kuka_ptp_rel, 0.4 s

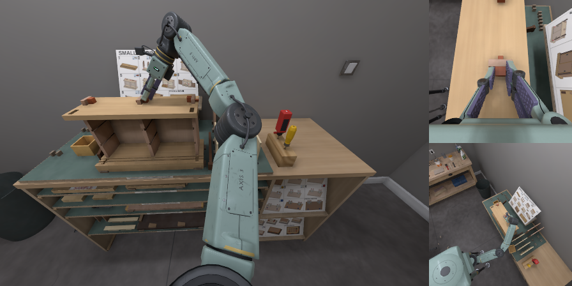R joints 19 110 -63 52 -61 97 -42, 812 227 323, 0 60 -80, 100 -1 0, 21. Torso joints 615. Base. Camera 243 -5 509, 80 -4 -60, -6 -100 0

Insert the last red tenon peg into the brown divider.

PTP_REL {A1 0.30, A2 -0.02, A3 0.05, A4 0.63, A5 -0.18, A6 -0.39, A7 -0.01}
GRIP(36.2)
